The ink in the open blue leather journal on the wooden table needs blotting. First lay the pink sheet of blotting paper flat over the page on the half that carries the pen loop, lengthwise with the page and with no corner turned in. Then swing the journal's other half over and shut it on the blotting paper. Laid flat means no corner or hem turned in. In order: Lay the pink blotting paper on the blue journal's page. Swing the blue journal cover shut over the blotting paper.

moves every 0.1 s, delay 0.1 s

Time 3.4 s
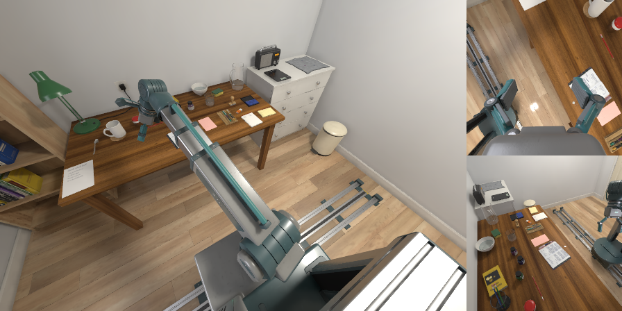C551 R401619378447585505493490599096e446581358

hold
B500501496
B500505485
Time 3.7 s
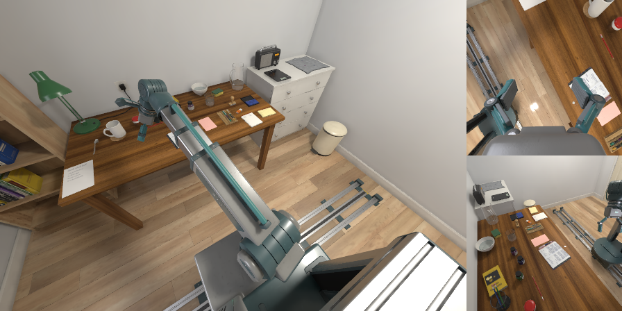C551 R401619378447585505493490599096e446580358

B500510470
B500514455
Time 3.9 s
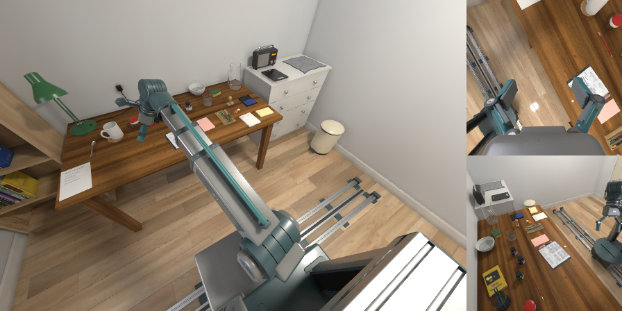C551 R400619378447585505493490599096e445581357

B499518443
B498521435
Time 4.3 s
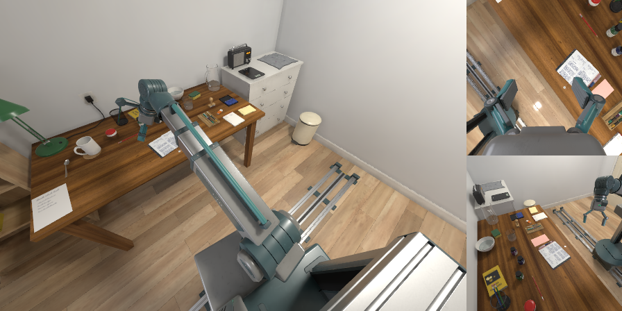C551 R401619378447585504493490599096e445581356

B495522429
B494520434
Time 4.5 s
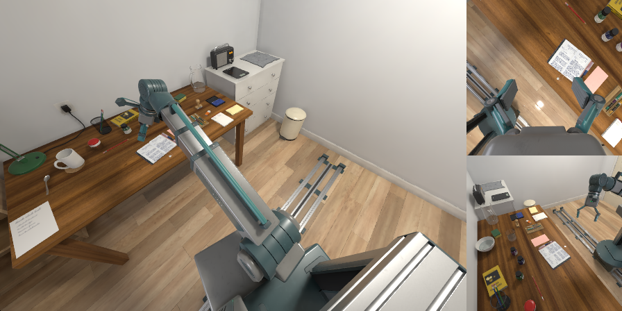C551 R401619378447585504493490599096e444581356

B494517443
B495513454
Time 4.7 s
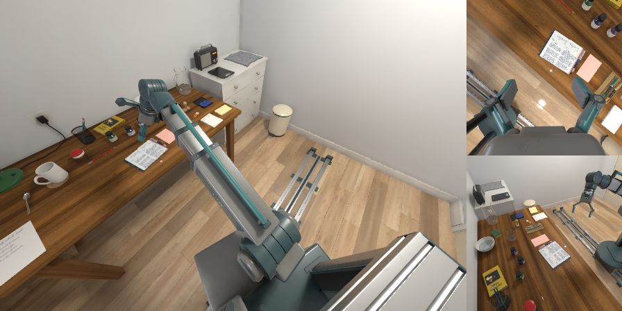C551 R401619378447585504493490599096e445580357

B496509467
B497505482
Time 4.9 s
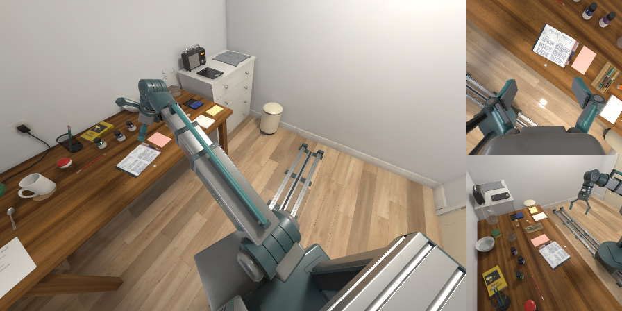C551 R401619378447585504493490599096e446581357

hold
hold
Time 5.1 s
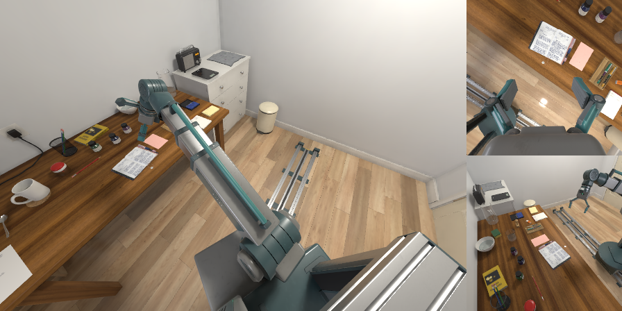C551 R401619378447585504493490599096e446581358

hold
hold
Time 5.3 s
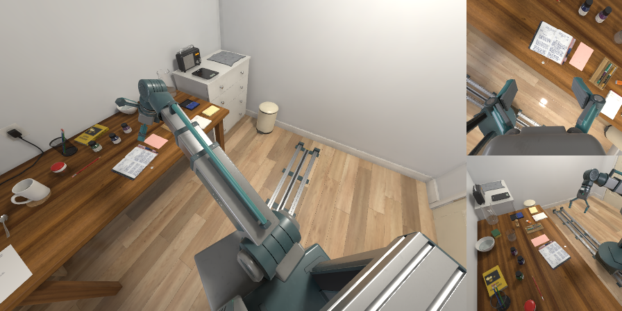C551 R401619378447585505493490599096e446581357

hold
R492503514500503501500
R483507528499506501500
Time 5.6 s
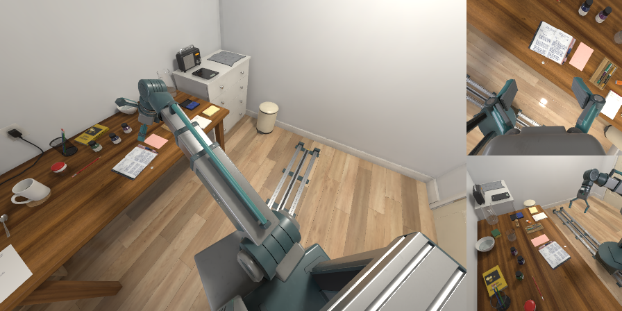C551 R401619378447585505493490599096e446581358

R474514543499510502500
R470521550499511502500
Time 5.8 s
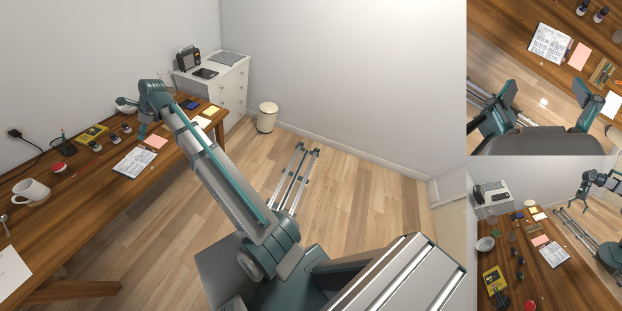C551 R398620381447584506495490599096e444581360

R468527552499512503500
R468532553499513503500
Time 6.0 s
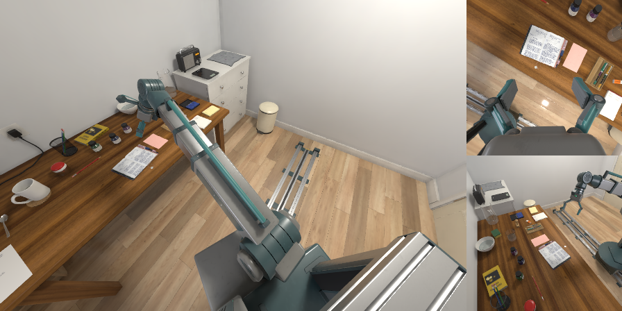C551 R394623389446584508502491600096e440584367

R469536551499513503500
R470539550499513503500
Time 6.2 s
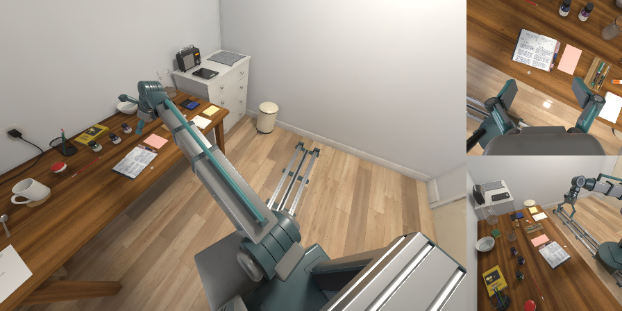C551 R388628398445583511509492599096e435588373

R471541548499512503500
R472544546499512504500
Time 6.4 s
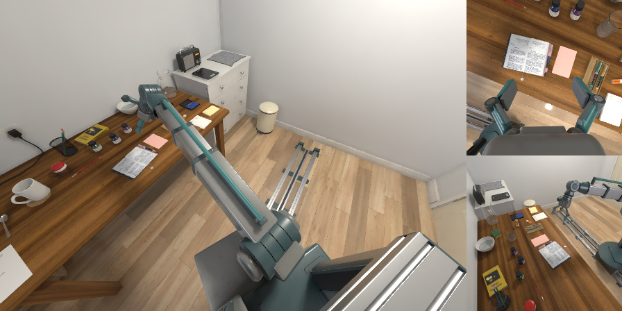C551 R383635407445582515516493598096e430594380

R474547544499511504500
R475549543499511504500
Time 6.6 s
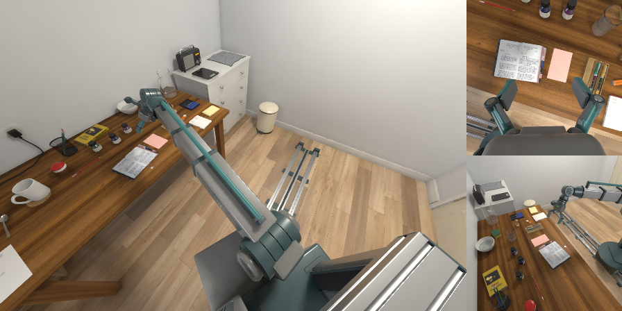C551 R378642415445581518523494597096e426600386

R476551541499511504500
R477553539499511504500
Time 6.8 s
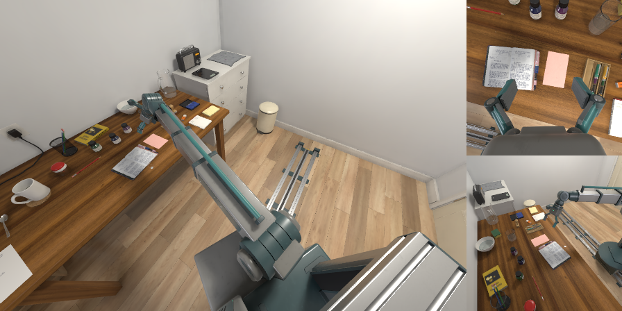C551 R374650422444580521529496596096e422607391

R479555536499511504500
R481556532500511504500
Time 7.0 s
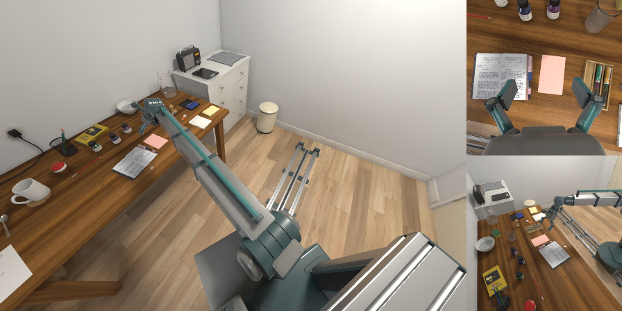C551 R370659429444579524535497594096e418616396

R485550525500509503500
R489540518500507503500
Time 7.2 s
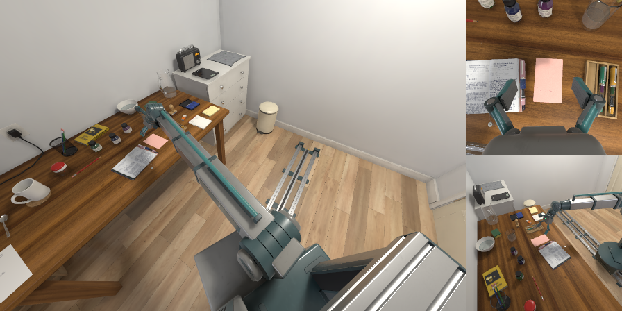C551 R367668434443578527541499591096e415624400

R494525510
hold
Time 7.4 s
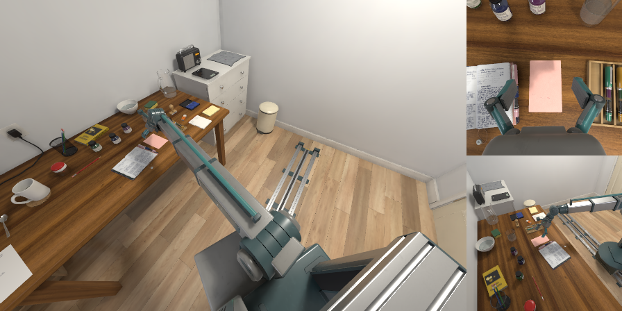C551 R364676438443577529545499589096e413631402

R500504501500501500500
hold
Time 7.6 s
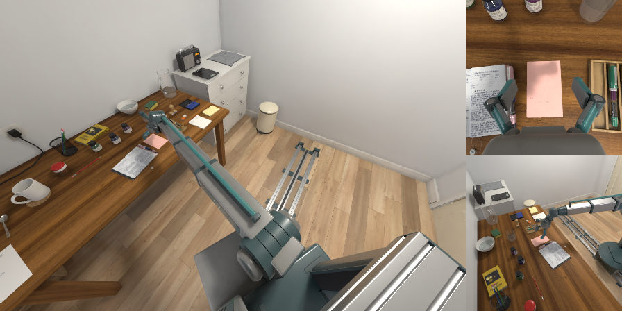C551 R364679439443576530547500588096e412634403

hold
hold
R498510500
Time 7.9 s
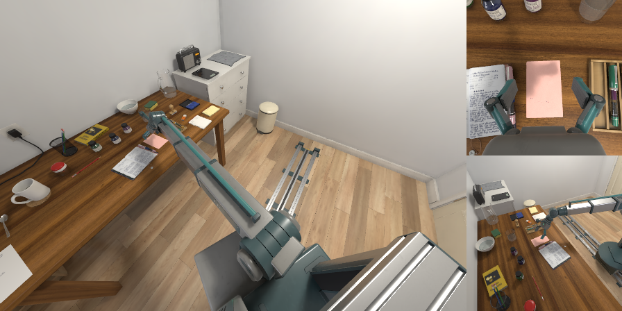C551 R364679439443577530547500588096e412634403

R496521500
R494530500
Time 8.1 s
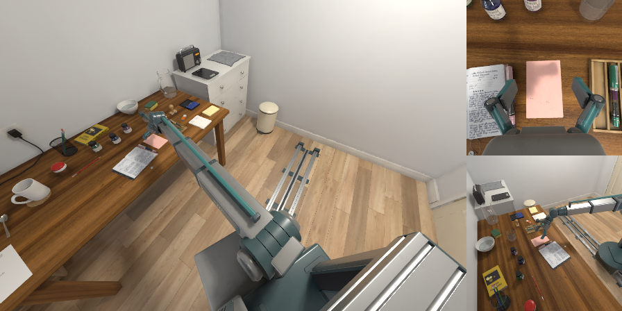C551 R364680439443577530547500588096e412635403

R494532500
R496529500
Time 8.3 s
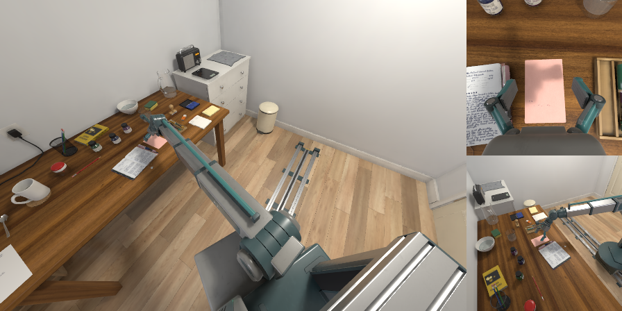C551 R363686439443577530547500588096e411639403

R498524500
R499518500
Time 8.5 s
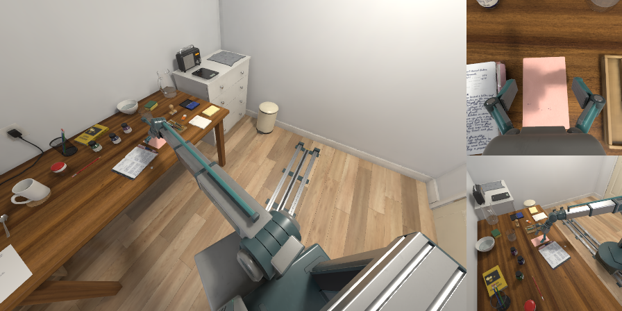C551 R362690439443576530547500588096e410643403

R500513500
R500507500
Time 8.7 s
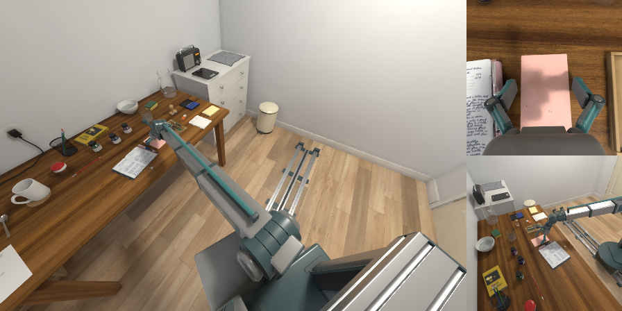C551 R362693439443577530547500588096e410647403

hold
hold
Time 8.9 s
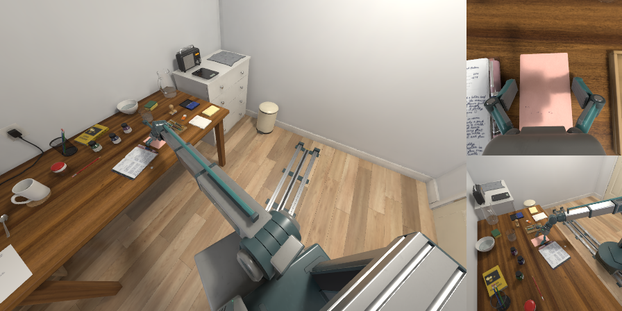C551 R362694439443576530547500588096e410648403

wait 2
R501500500500500500492
R502499499500500500490
R502498499500500500490
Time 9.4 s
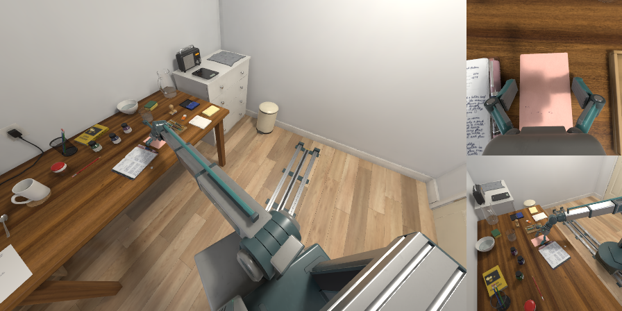C551 R362694439443576530547500588096e410648403

R502498499
R502498499500500500490
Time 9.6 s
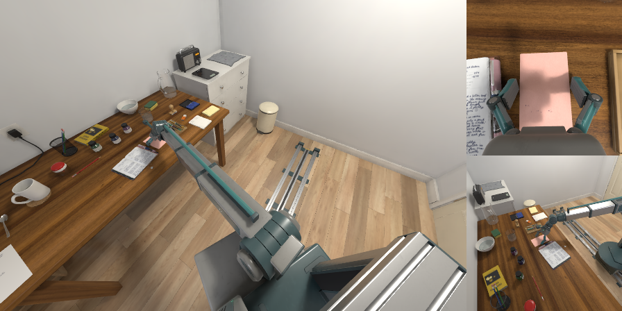C551 R362694439443576530547500588089e411648403

R501499499500500500490
R501499500500500500490
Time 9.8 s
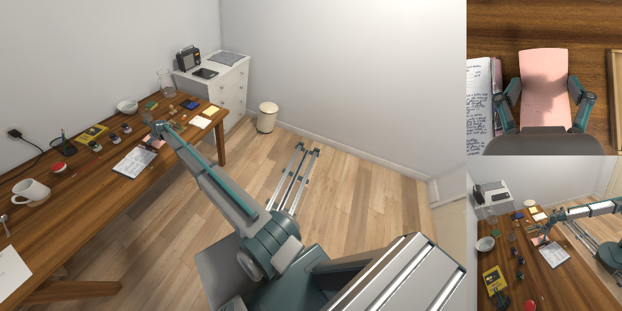C551 R363693439443576530547500588082e411647403

R501500500500500500490
R501500500500500500490
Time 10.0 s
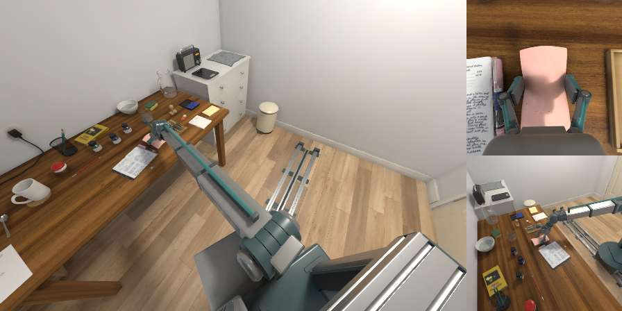C551 R363693439443576530547500588073e411647402

R501500500500500499490
hold
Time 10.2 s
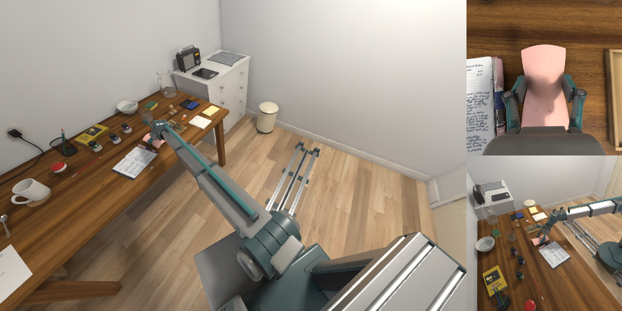C551 R363692438443576531547500588064e411646402

hold
R500498501
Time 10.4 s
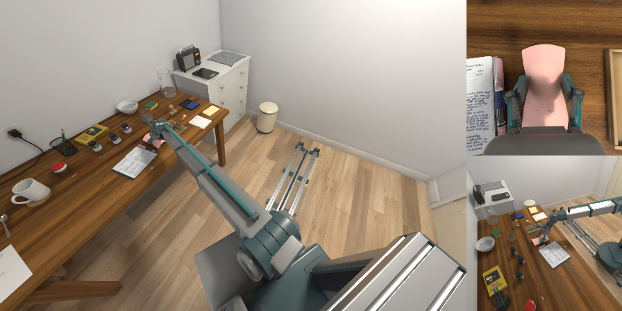C551 R363692438444577530547500588061e412646402

R500493500
R500483500
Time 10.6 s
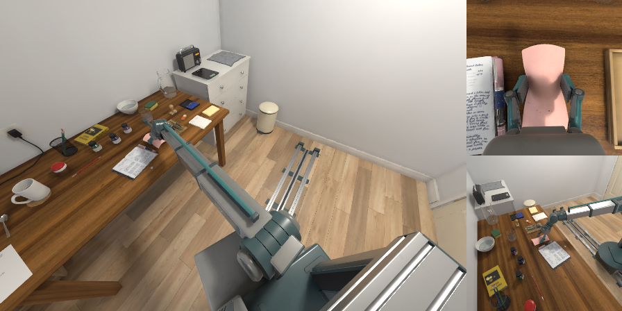C551 R363692438444577530547500588061e411646402

R500473500
R500467500
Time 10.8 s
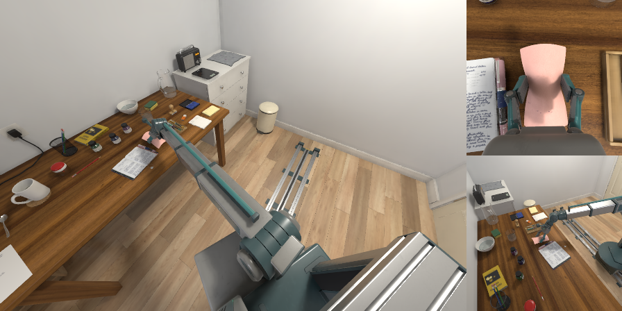C551 R363689438444577531547500588061e412644402

R500466500
R500475500
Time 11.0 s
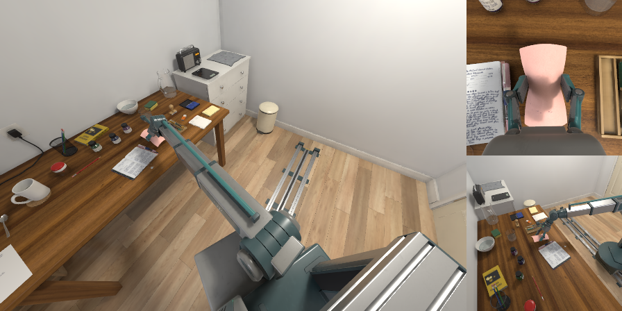C551 R363683438444577531547500588061e412640402

R500487500
hold
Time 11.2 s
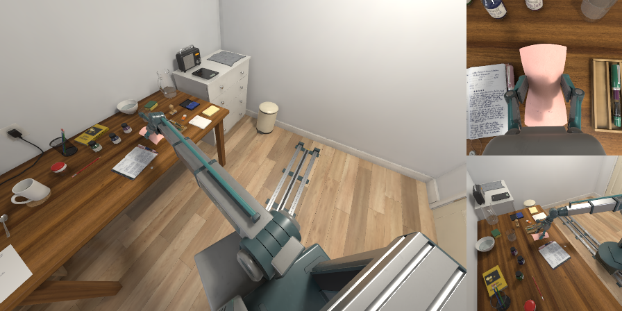C551 R363679438444577530547500588061e412635402

hold
hold
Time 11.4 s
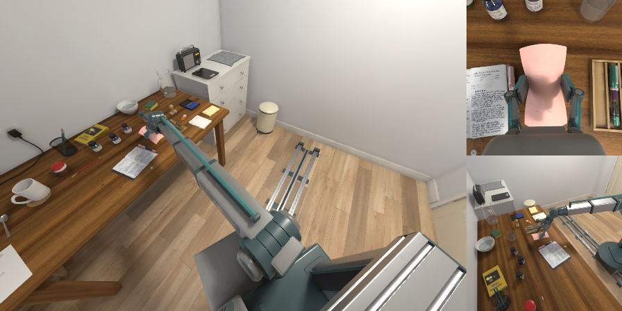C551 R363679438444577531547500588061e412634402

R495500484500499500500
R489501469500498500500
R485501456501496500500
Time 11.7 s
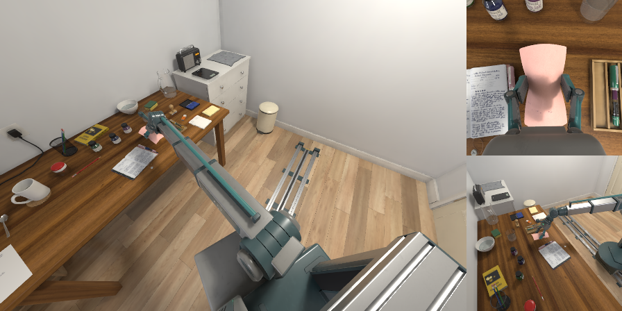C551 R363679437444577530547500588061e411634401

R484502453501496500500
R484502452501495500500
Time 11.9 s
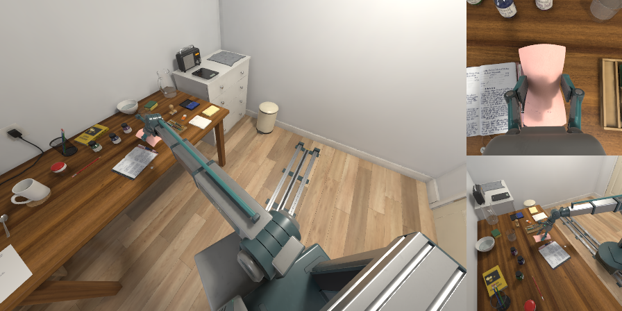C551 R361679431443577530545499589061e410634395

R484501452501495500500
R484501452501495500500
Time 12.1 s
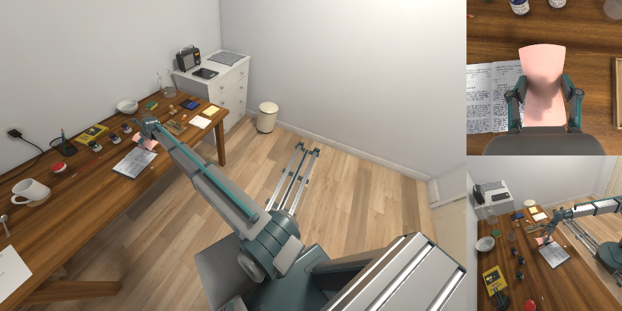C551 R358679423442577529543499590061e408635388

R485503454501496499500
R488509464
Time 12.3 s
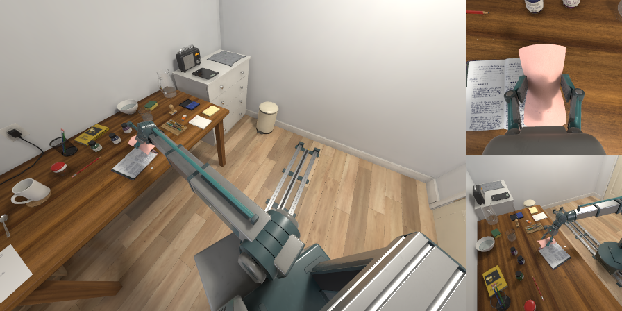C551 R355679415442576528540498591061e407635382

R492516477
R496521489
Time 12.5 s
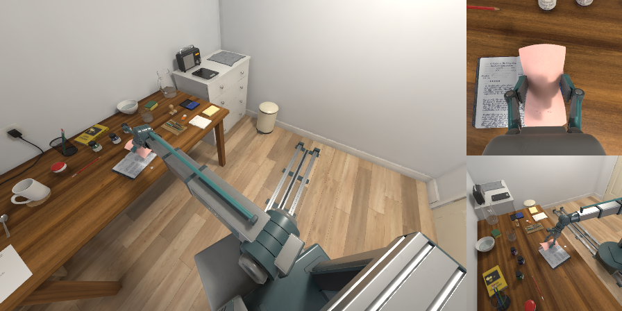C551 R353680407442577527539497592061e405635376

R498522496500500500504
R499519499
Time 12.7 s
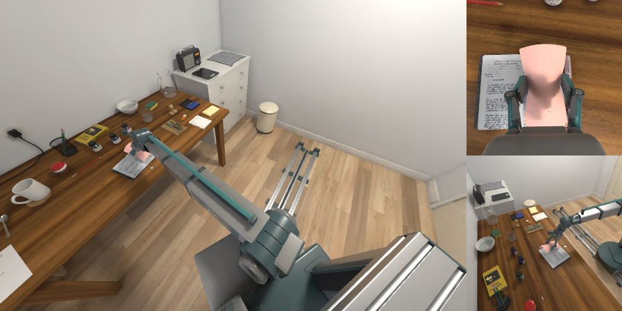C551 R352683405442577527539497592061e404638373

R499514500500500500512
R499509500
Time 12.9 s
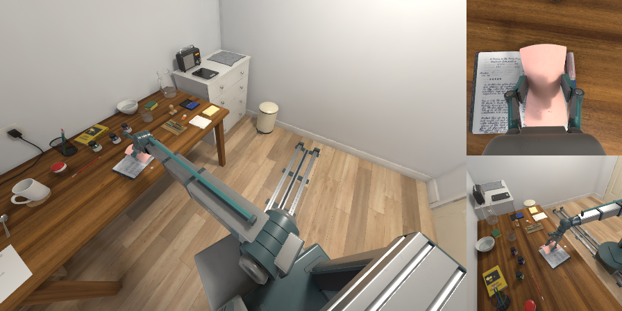C551 R352687405442577527539497592061e404641373

R499506500500499500513
R499503500501499500500
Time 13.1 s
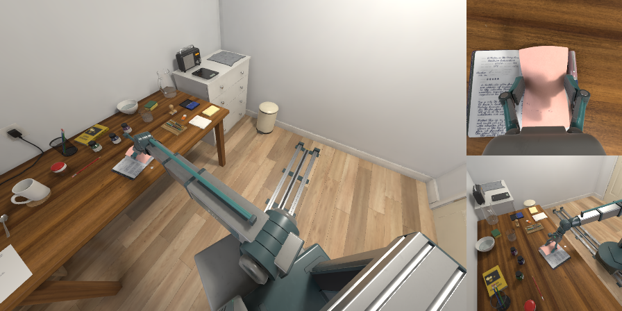C551 R352689405442577527539497592073e404643373

R498501501503500499508
R498500501504500498500
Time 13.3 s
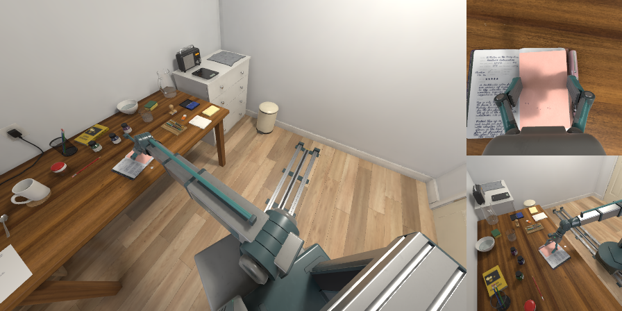C551 R351690405442577527538497592080e403643373

R498500500504500498507
R498501500
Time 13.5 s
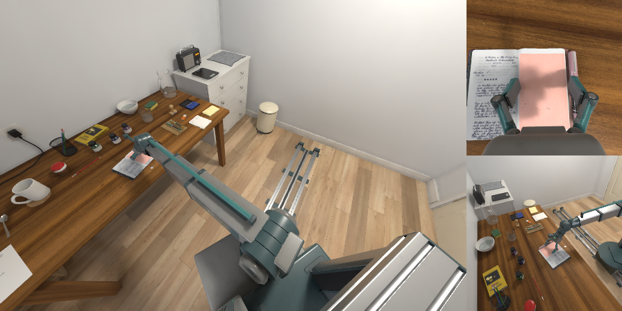C551 R351690405442577529538494592086e403644372

R498502501501500500505
R498502501
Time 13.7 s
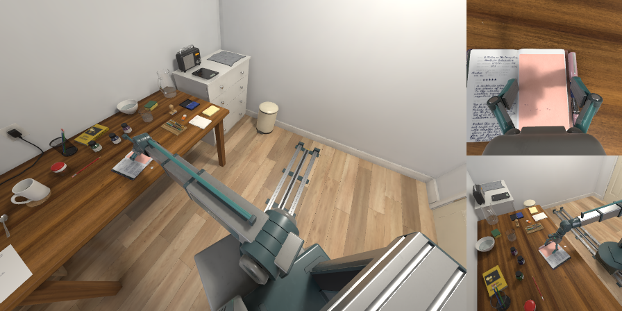C551 R351690405443577530538492592092e402644372

hold
hold
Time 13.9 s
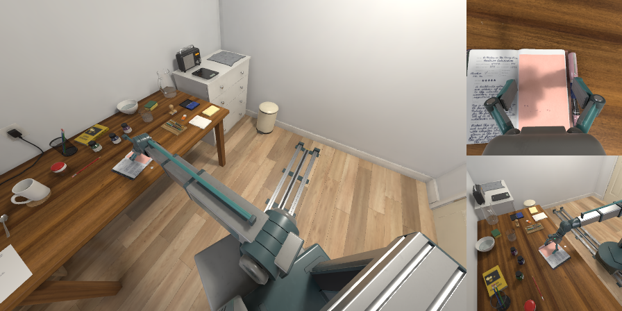C551 R350690405443576530538492592096e402644372

hold
R500495500
R500489499
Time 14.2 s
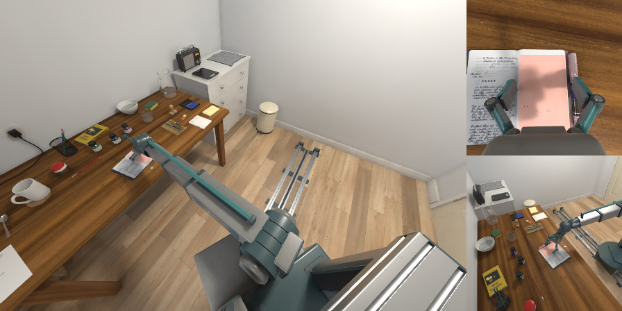C551 R350690405443576530538492592096e402644372

R500483492
R500482482
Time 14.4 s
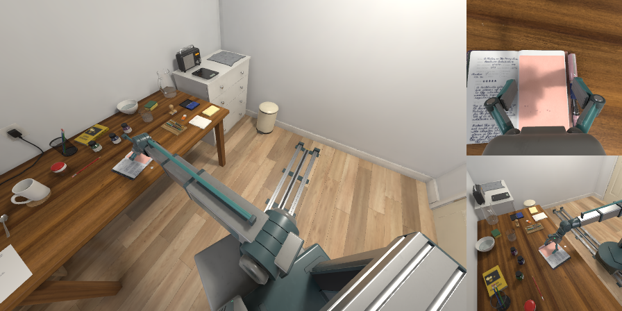C551 R350689405443576530538492592096e402643372

R504486467501500503500
R508491455502500506500
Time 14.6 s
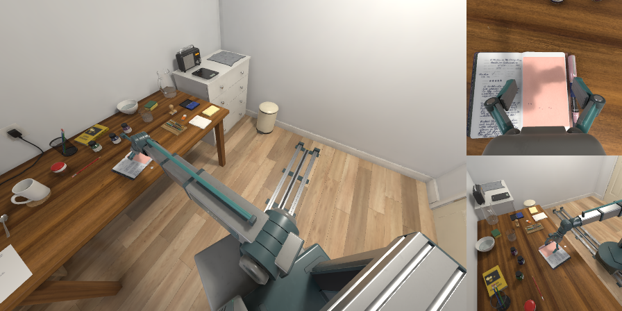C551 R350686403443576530538492592096e402640370

R512498447503500508500
R512504443503499509500
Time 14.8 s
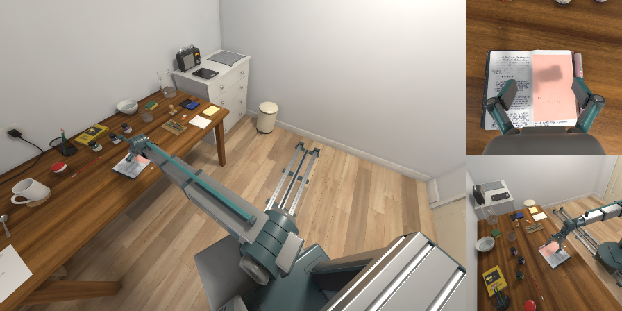C551 R351684396441575531538493592096e404639363

R513511443503499510500
R512515445502499510500
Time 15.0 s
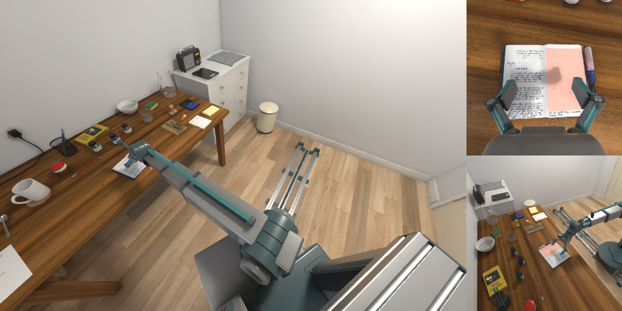C551 R353684387437571532538493592096e409641354

R509512461
hold
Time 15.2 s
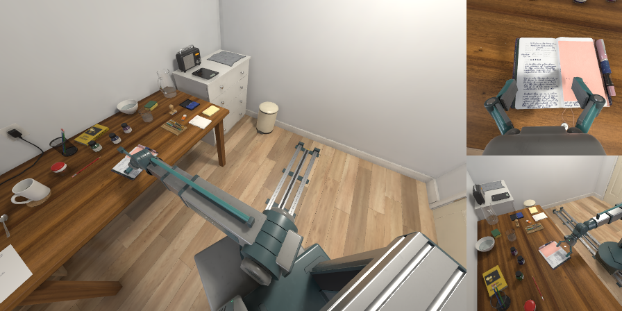C551 R355686377433567533538493592096e414645345

hold
hold
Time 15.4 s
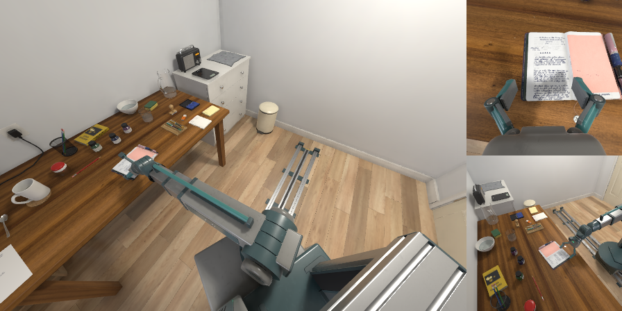C551 R356688372431564533538494592096e416647340

hold
R500507498501500500500
